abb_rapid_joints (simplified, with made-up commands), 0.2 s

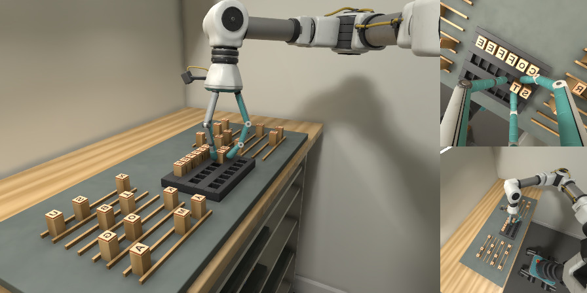R joints 85 60 -79 107 -87 88 -42, 477 -199 61, -1 16 -99, -2 -99 -16, 31, tips 0 -22 200, 19 11 199, -19 11 199. Torso joints 306. Base. Camera 154 386 339, 45 -82 -36, -88 -48 -1
MoveAbsJ [85.2,60.1,-79.3,107.2,-87.0,88.2,-42.0], v10, fine, tool0;
g_MoveTo 31.3;
Set_thumb [0.0,-21.9,199.7];
Set_index [19.3,10.8,199.3];
Set_middle [-19.1,11.2,199.5];
Set_torso [305.8];
Set_base [0.0,0.0,0.0];

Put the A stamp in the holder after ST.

MoveAbsJ [86.2,60.0,-78.7,107.4,-86.1,89.5,-41.5], v40, fine, tool0;
g_MoveTo 32.0;
Set_thumb [0.0,-22.1,199.8];
Set_index [19.5,10.8,199.4];
Set_middle [-19.0,11.0,199.3];
